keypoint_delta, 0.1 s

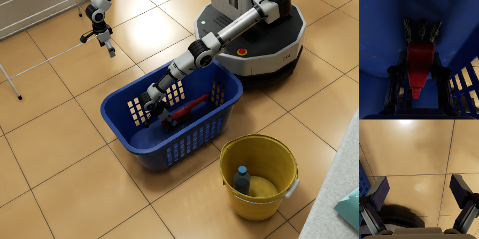R -478 1173 1415, 0 100 0, -57 0 82, 96. L -195 1419 1155, 36 91 20, -57 4 82, 35. Camera 1467, -8 77 63, 99 11 0

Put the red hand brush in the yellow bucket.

R500500500500499500500499500 L502494498519499471479502528
